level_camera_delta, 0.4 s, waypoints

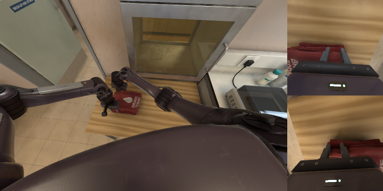R -184 660 448, -9 97 22, 98 12 -15, 32. L -215 664 275, 0 100 0, -99 0 16, 35. Base. Camera 740, 0 86 51, 100 0 0

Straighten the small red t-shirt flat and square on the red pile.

R503497517502499497500 L500499494500499500500 B500500500
